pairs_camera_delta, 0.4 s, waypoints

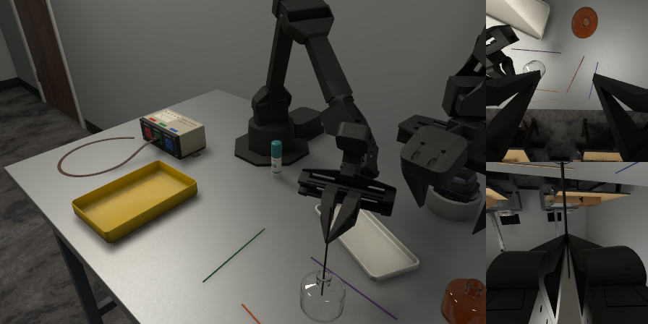R 125 105 573, -43 62 -66, 90 20 -39, 2. L 252 62 484, 4 84 54, 64 40 -66, 66. Camera 540, -5 -86 -51

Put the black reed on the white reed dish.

R: position x=+0 y=-60 z=-30 rotation rx=+1.9 ry=-0.9 rz=-0.6 grip=-2 | L: position x=+0 y=+0 z=+0
